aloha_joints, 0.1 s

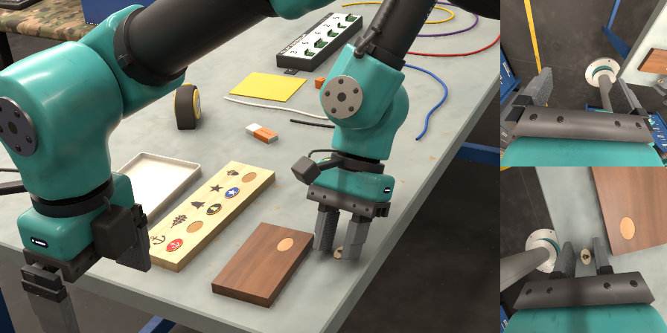R joints -26 51 106 26 18 96, 547 78 840, 5 50 -86, 100 -9 0, 31. L joints 6 30 92 -24 58 6, 629 419 1004, 0 0 -100, 0 -100 0, 94. Camera 198 801 1452, 47 -72 -52, -86 -50 -9
[0.112, 0.526, 1.610, -0.415, 1.004, 0.112, 1.00, -0.451, 0.887, 1.848, 0.451, 0.316, 1.682, 0.32]

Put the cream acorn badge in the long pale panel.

[0.112, 0.527, 1.609, -0.415, 1.005, 0.112, 1.00, -0.450, 0.891, 1.847, 0.454, 0.314, 1.677, 0.15]
